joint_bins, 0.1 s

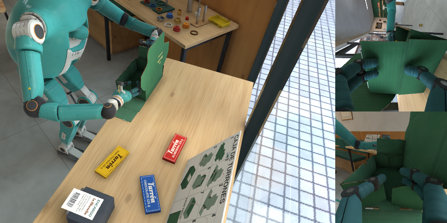R joints 45 51 -20 90 136 -62 -2, 501 -112 83, 4 100 -7, 99 -3 12, 29, tips 0 -19 141, 12 25 145, -12 30 145. L joints 37 48 -11 100 131 -59 -78, 484 119 103, 12 -99 -4, 0 4 -100, 47, tips 0 33 130, 12 -31 131, -12 -31 131. Torso joints 395. Base. Camera 932 -1085 959, -17 69 -70, 94 33 10

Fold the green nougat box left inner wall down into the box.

128 128 128 128 128 128 128 100 128 127 128 128 129 128 128 130 128 128 128 128 128 128 128 128 94 128 128 128 128 128 128 128 128 128 128 128 128 128
